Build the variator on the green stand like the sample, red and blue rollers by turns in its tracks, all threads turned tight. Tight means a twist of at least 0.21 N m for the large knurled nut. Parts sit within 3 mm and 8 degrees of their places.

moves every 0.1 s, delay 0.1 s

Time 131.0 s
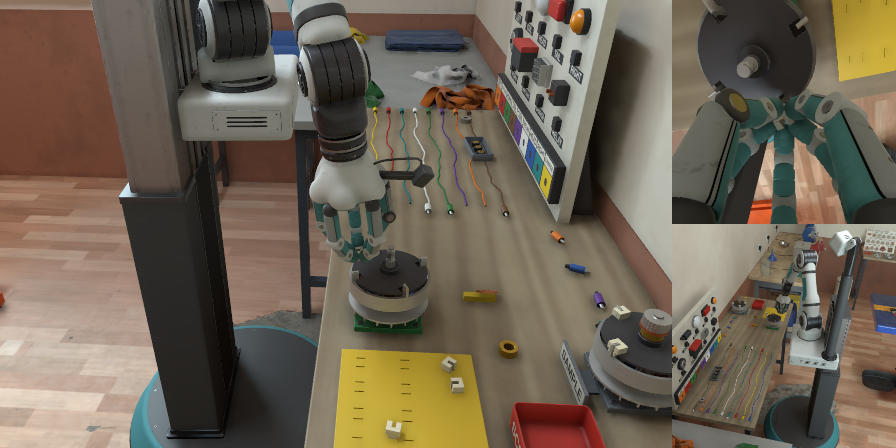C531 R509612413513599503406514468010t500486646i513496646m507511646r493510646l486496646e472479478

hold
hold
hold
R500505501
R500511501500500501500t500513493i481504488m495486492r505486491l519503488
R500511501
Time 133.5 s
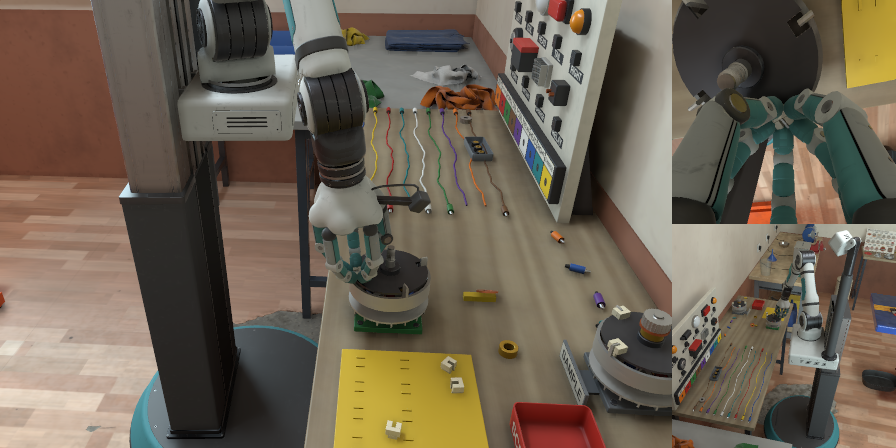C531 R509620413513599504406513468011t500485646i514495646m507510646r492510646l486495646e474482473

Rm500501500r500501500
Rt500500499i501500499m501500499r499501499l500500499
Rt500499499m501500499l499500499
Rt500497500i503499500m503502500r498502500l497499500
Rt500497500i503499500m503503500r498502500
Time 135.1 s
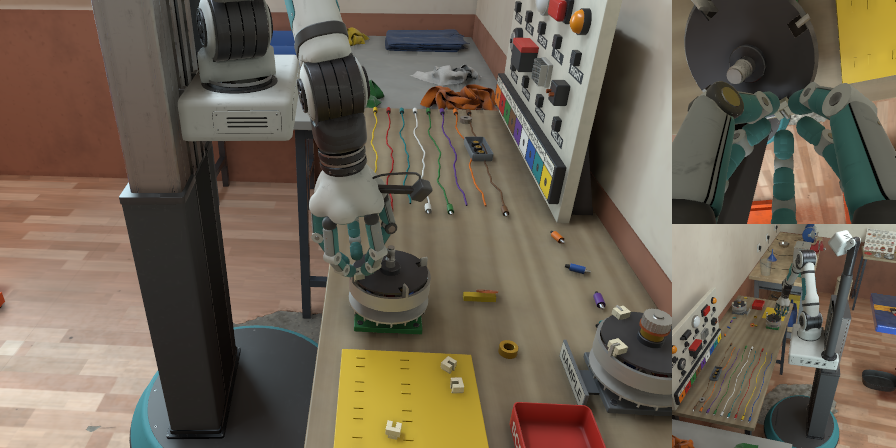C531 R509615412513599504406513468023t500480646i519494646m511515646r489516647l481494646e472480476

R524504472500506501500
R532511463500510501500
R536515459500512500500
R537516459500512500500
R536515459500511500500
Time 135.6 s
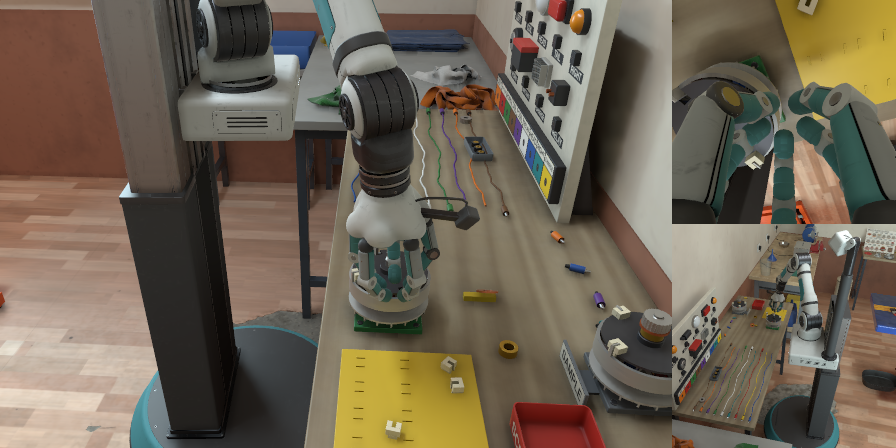C531 R523617396512599502402512482023t500480646i519494646m511515646r489516647l481494646e481490465

R534514461499510500500
R527511469499507500500
R518507479499504499500
R509502490m500501501
R502500498
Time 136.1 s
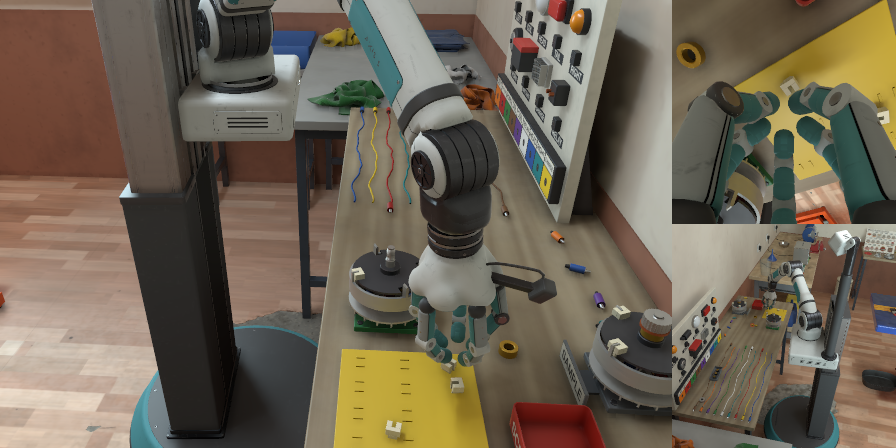C531 R540625377512599501401512497023t500480646i519494646m511515646r489516647l481494646e490507452

hold
hold
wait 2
R499498500
hold
R498498501
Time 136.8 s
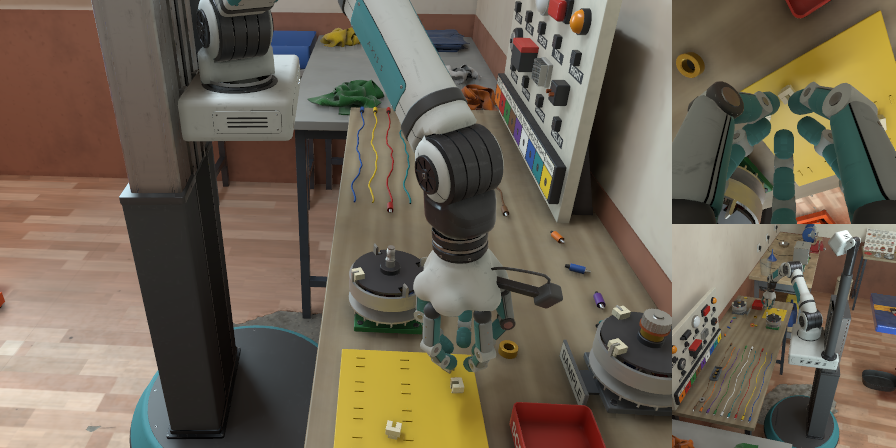C531 R540625376512599500401512498023t500480646i519494646m512516647r489516647l481494646e491508452

hold
hold
hold
R500508501
R499517501
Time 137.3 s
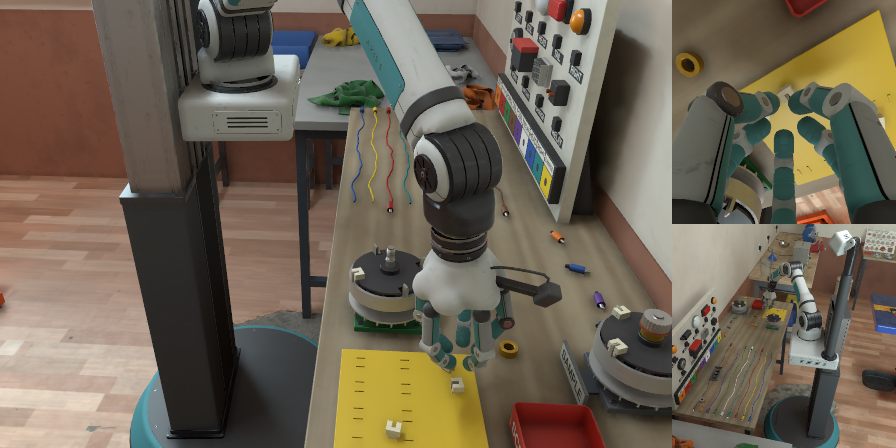C531 R540625376512599500401512498023t500480646i519494646m512516647r489516647l481494646e490508452

R499521501
R499521501
R499518501
R499514501t500501500i499501500m499498500r501498500l501500500
R500508500t500504500i496502500m497495500r503496500l504501500
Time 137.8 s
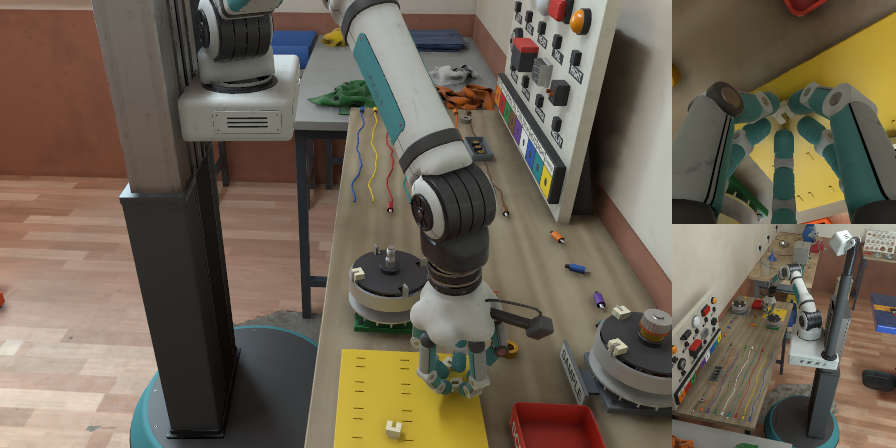C531 R540636376512599501401512497023t500480646i519494646m512516647r489516647l481494646e492514449

R500503501
Rt500504500i496501500m496495499r504495499l505502500
Rt500504500i495501500m496495499r504495499l505502500
Rt500499500i497501500m499499499r501499500l501500500
Rt500505497i493502496m496494496r504494496l507502496
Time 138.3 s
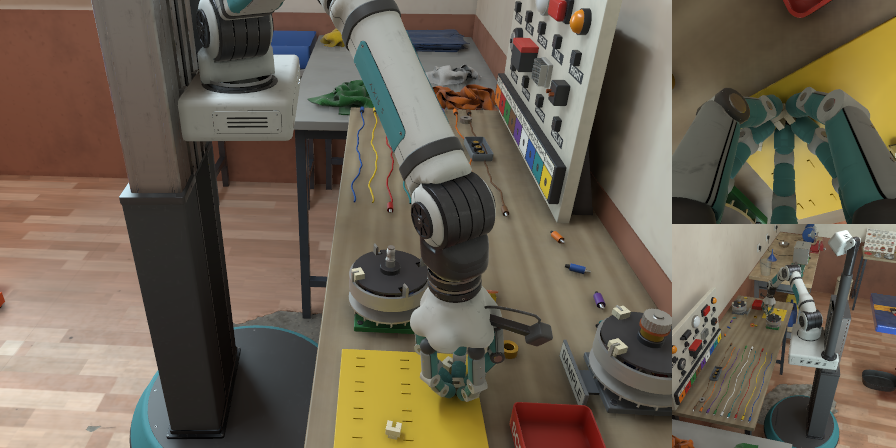C531 R540638376512599500401512498013t500484647i515495647m508512648r492511647l485495648e493515448

Rt500510494i487504491m492488491r508488491l514504491
Rt500514492i482506488m490485489r510485488l518506488
Ri483505489
Rt500512493r508486490l517505489
R499497501500499500500m492487491r508487491l517504490
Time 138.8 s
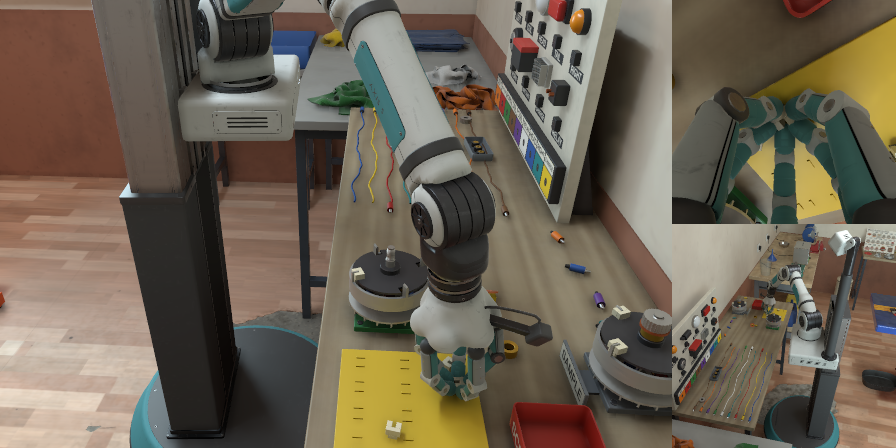C531 R540638376512599500401512498009t500485646i514496646m506510646r494510645l486496646e493515448

R498486502499495501500
R498475503499488501500
R496470507499474502500
R494472511499462503500
R492476515499457502500
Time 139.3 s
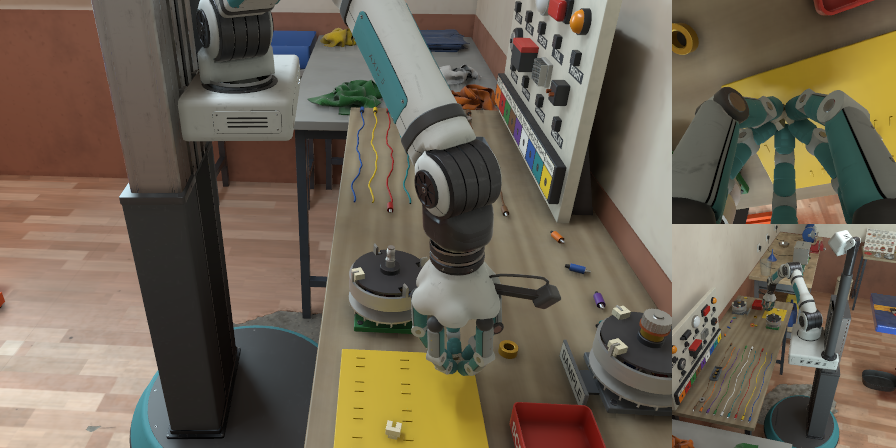C531 R539628378509600502406510469010t500485646i514496646m506510646r494510646l486496646e491510451

R491480518500456502500
R489484521500456502500i483503490m493486491r507486491l517503489
R488487523501456501500
R488489524502456501500
R488491525503456501500m494488492r506487492
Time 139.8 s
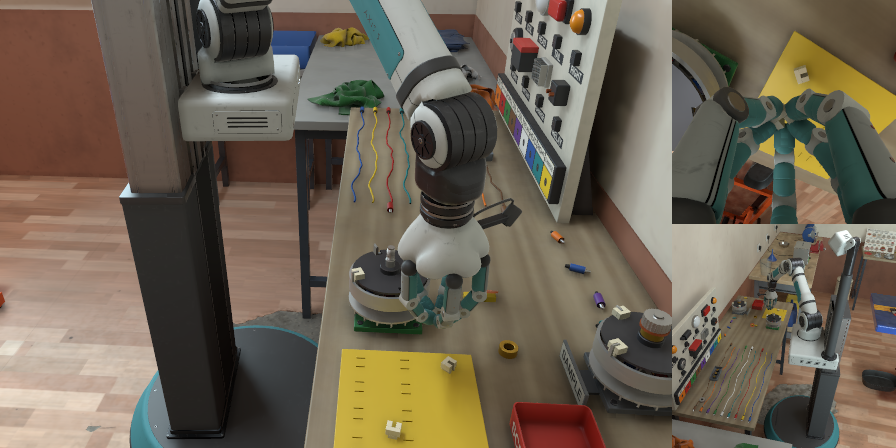C531 R533619389503600507460507409009t500484646i514496646m506509645r494509645l487495646e489500457

R487491525503457500500
R487491525503459499500
R487492525503469499500i482501489m496488493r506488492l516504490
R489493522502482500500
R493495513501492500500
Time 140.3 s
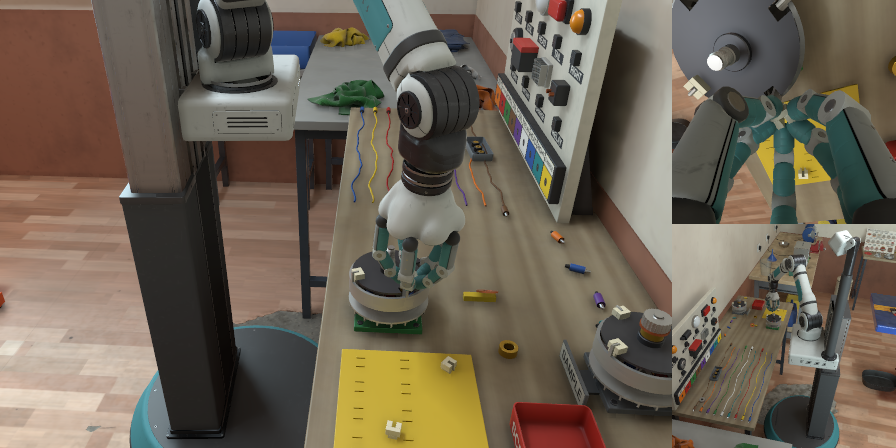C531 R527615402497599512528512405009t500484646i515497646m506509645r494509645l487495645e486492464

R497497505
Rt500514492i481500488m497488493l516505490
hold
R500500501i480499489m497488494r505489493
R500505501
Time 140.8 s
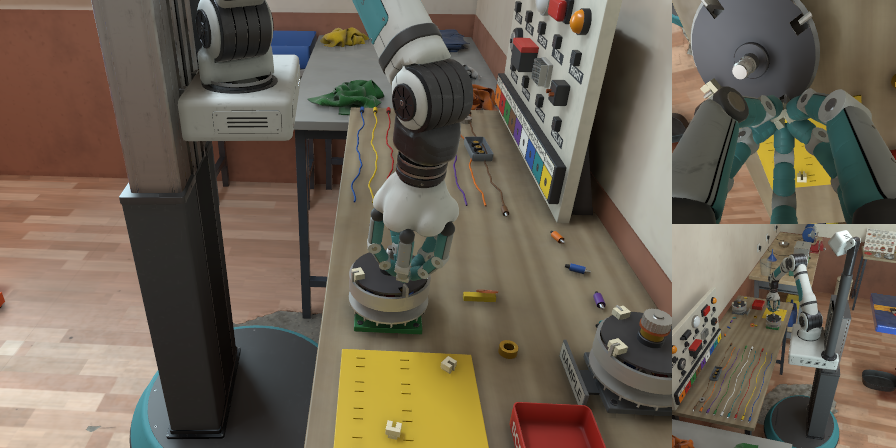C531 R526614405496599512532513406009t500484646i515496645m506509645r494509645l487495645e485490466

R499510500500499500500
R499510500
R499507500
R499505500
R499503500500501500500i481502488m496489493r503489493l516502490
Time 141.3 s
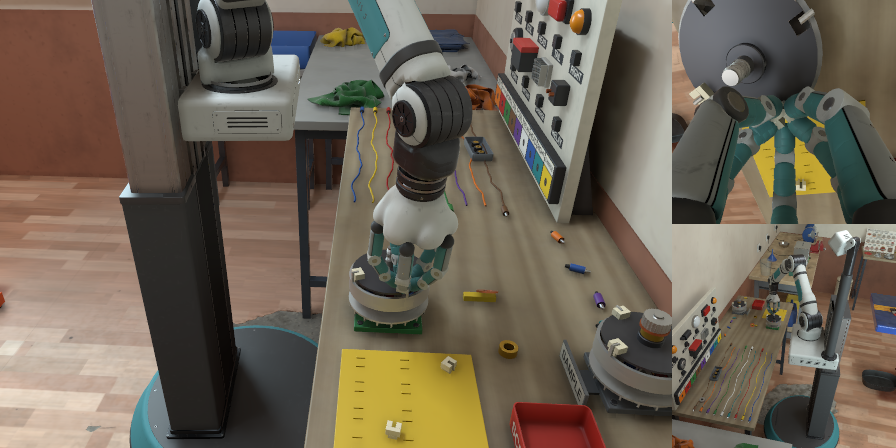C531 R526619404496599512533513407009t500484646i514494646m507508646r494509645l487497645e486492464

R499503500
R499503501m497490495r501489495l516501491
R499502501
hold
Rt500515491i480502488m498490495r500489495
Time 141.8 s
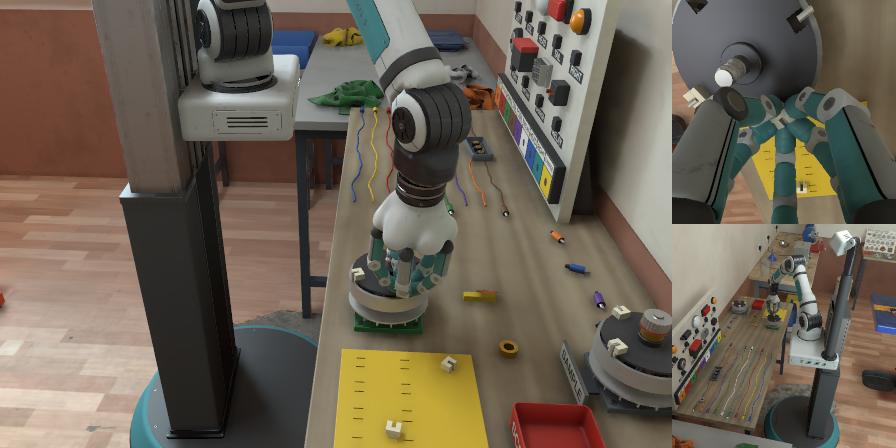C531 R526620404496599512532513406008t500484646i515495646m507508646r495509645l487496645e487493463

hold
hold
Ri480503488m498491495r499490495l517500490
Rt500509495i489501494m499495497r500494497l510500495
R499501502t500501500i499500500m500499500r500499500l501500500
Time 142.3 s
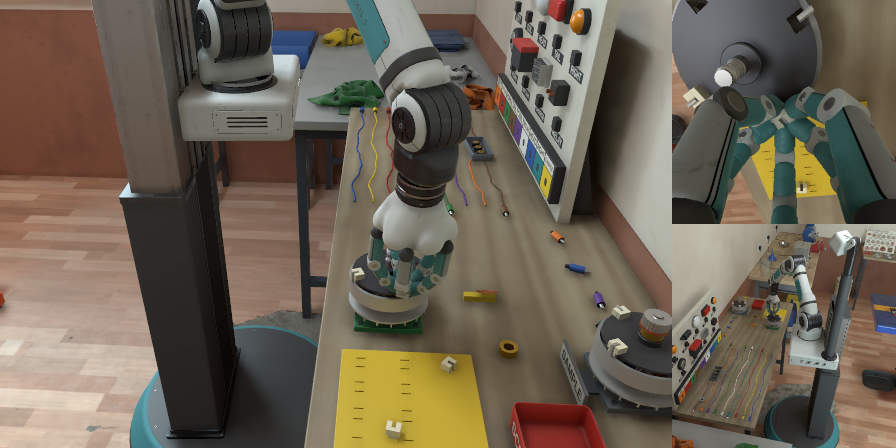C531 R526620404496599512532513406008t500484646i515495646m507508645r495509645l487496645e487493463

R499502502t500499500i500499500m501500500r500501500l499500500
Ri500499500m501501500
Rt500500499i500499499r499501499l499500499
Rt500499500i501499500m501501500r499501500
Rt500498500i502499500m501502500r498502500l498499500
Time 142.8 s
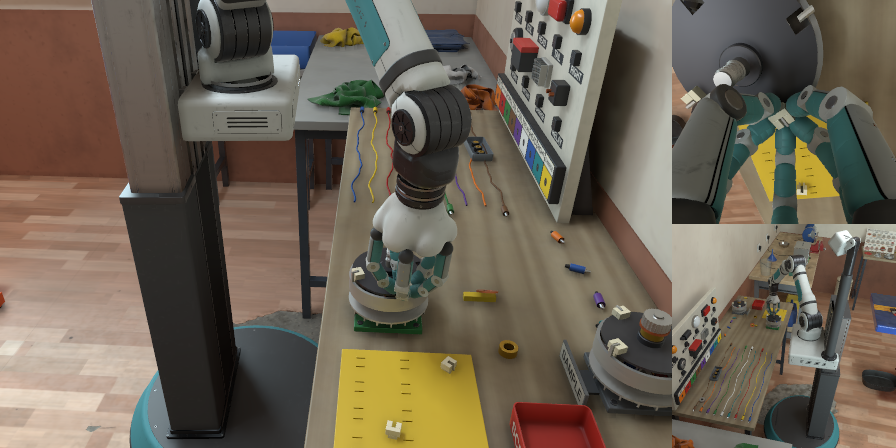C531 R526621404496599512532513406013t500482647i516494646m508510646r494510645l485496646e487494463

Ri502499500m501502500l498499500
R499498501
R499496501t500501500i502499500
R500495501m500499500
Rm501501500r498502500
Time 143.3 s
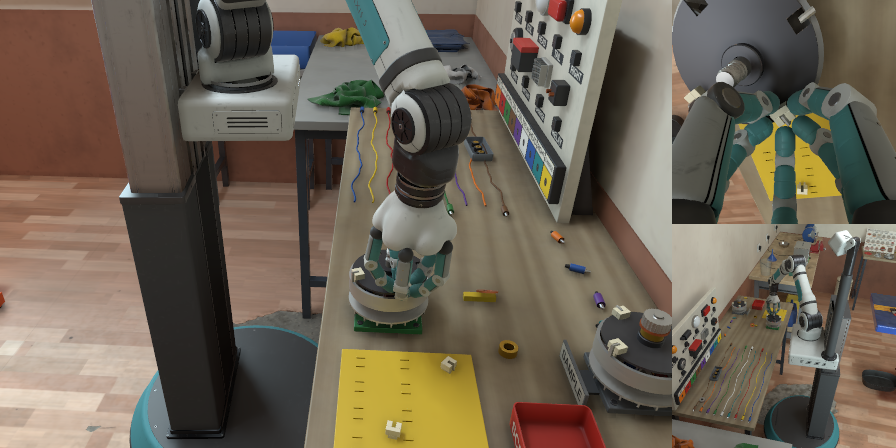C531 R525620404496599512532513406017t500480647i519493646m509512646r492512645l483495645e487493464

Ri499501501m502503501r497503501l499500501
R499499500t500499500m502504501l499499501
Ri499501500r498502501
R500494500500499500500m501502500
R501484499500497500500r499501501l499500500
